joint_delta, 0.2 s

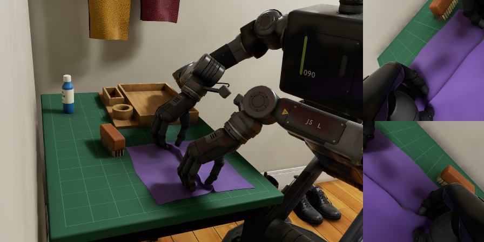R joints 38 45 -42 131 23 -95 60, 444 -199 14, 1 0 -100, 99 -12 1, 27, tips 15 26 123, 21 67 124, 4 70 124, -12 67 122, -28 69 109. L joints 76 25 -82 106 42 -68 50, 497 -20 14, 2 -1 -100, -84 54 -2, 24, tips 15 -28 123, 21 -67 124, 4 -68 125, -12 -67 122, -27 -68 109. Torso joints 190. Base. Camera 964 435 431, -60 -70 -39, -78 62 9

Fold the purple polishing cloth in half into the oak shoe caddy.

R498501498498494505500483t501508499i500499500m500499500r500498500l500498500 L498500499498496504500490t501493498i500503500m500501500r500502500l500502500 B500500500
